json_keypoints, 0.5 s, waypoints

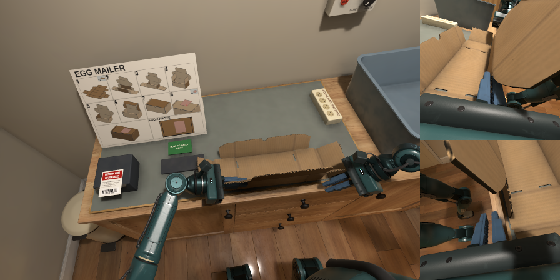R 361 -160 49, -2 67 -74, 100 2 -1, 9. L 400 101 70, 1 -97 -26, -100 -1 1, 3. Base. Camera 163 174 718, 53 2 -85, -10 -99 -8
{"right": {"points": [363.1, -241.1, 137.7, 346.5, -160.6, 49.1, 375.3, -160.2, 48.8]}, "left": {"points": [399.3, 216.7, 101.6, 388.6, 100.7, 70.5, 411.1, 100.9, 70.3]}, "base": [0.0, 0.0, 0.000]}

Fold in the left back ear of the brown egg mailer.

{"right": {"points": [394.0, -235.2, 138.6, 379.6, -154.6, 49.9, 405.4, -154.4, 49.7]}, "left": {"points": [399.3, 216.6, 100.8, 388.7, 100.6, 69.5, 412.0, 100.9, 69.3]}, "base": [-0.1, 0.1, 0.000]}
